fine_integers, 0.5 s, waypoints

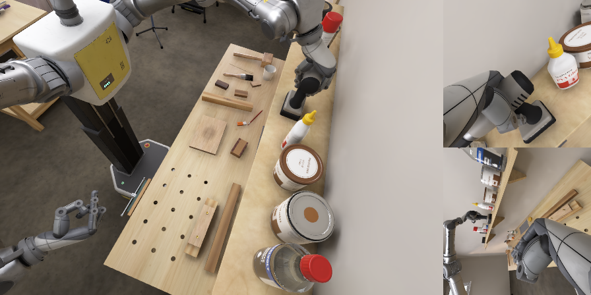R 407 -455 494, -12 98 15, 84 18 -51, 0, tips 23 48 87, 19 51 134, 6 47 80, -11 43 71. L 851 52 614, 2 7 -100, -99 16 -1, 25, tips 14 -24 133, 28 -65 135, 6 -66 136, -12 -57 130. Camera 721 -499 1054, -8 49 -87, 93 34 10
40702,-45513,49352,-12253,-7937,-7506,0,2255,4796,8665,1860,5141,13440,645,4682,8033,-1061,4328,7107,85129,5175,61356,-19949,23459,534,2520,1425,-2394,13344,2803,-6451,13499,619,-6618,13570,-1178,-5692,12964

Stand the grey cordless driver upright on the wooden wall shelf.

40663,-45541,49344,-12255,-7941,-7512,0,2284,4867,8732,1845,5154,13423,661,4657,8007,-1063,4328,7097,85105,5083,61686,-19931,23451,625,1028,1825,-6293,11845,2247,-4468,12693,586,-5349,13006,-1127,-5552,12920
